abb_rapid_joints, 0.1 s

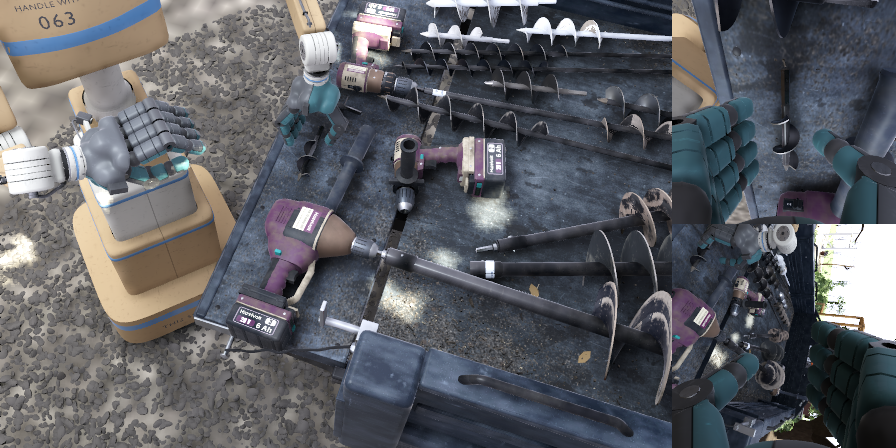R joints 33 3 107 76 -95 -42, 486 66 481, 1 95 -32, -2 32 95, 60, tips 0 -44 180, 43 41 184, 14 41 184, -14 41 184, -43 41 184. L joints -21 47 113 49 -79 -126, 282 435 83, 9 -10 -99, 71 70 -1, 68, tips 0 49 180, 43 -45 184, 14 -45 184, -14 -45 184, -43 -45 184. Torso joints 663. Camera 1325 -66 1581, -44 25 -86, 45 89 2
T_ROB_R: MoveAbsJ [32.9,3.5,107.0,75.8,-94.6,-41.9], vmax, fine, tool0;
T_ROB_R: g_MoveTo 59.9;
T_ROB_R: Set_thumb [0.0,-44.3,179.9];
T_ROB_R: Set_index [42.7,41.4,183.7];
T_ROB_R: Set_middle [14.2,41.4,183.7];
T_ROB_R: Set_ring [-14.2,41.4,183.7];
T_ROB_R: Set_little [-42.7,41.4,183.7];
T_ROB_L: MoveAbsJ [-21.1,46.6,113.0,48.9,-79.3,-125.6], vmax, fine, tool0;
T_ROB_L: g_MoveTo 68.1;
T_ROB_L: Set_thumb [0.0,48.7,180.1];
T_ROB_L: Set_index [42.7,-45.2,183.7];
T_ROB_L: Set_middle [14.2,-45.2,183.8];
T_ROB_L: Set_ring [-14.2,-45.2,183.8];
T_ROB_L: Set_little [-42.7,-45.2,183.7];
Set_torso [663.3];

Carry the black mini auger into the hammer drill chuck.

T_ROB_R: MoveAbsJ [33.0,3.6,106.8,75.9,-94.6,-42.0], vmax, fine, tool0;
T_ROB_R: g_MoveTo 60.2;
T_ROB_R: Set_thumb [0.0,-44.4,179.8];
T_ROB_R: Set_index [42.7,42.1,183.6];
T_ROB_R: Set_middle [14.2,40.7,183.6];
T_ROB_R: Set_ring [-14.2,41.8,183.7];
T_ROB_R: Set_little [-42.7,40.7,183.6];
T_ROB_L: MoveAbsJ [-19.0,42.6,111.5,44.4,-83.0,-126.8], vmax, fine, tool0;
T_ROB_L: g_MoveTo 59.5;
T_ROB_L: Set_thumb [0.0,43.7,180.1];
T_ROB_L: Set_index [42.7,-40.2,183.8];
T_ROB_L: Set_middle [14.2,-40.2,183.8];
T_ROB_L: Set_ring [-14.2,-40.2,183.8];
T_ROB_L: Set_little [-42.7,-40.2,183.8];
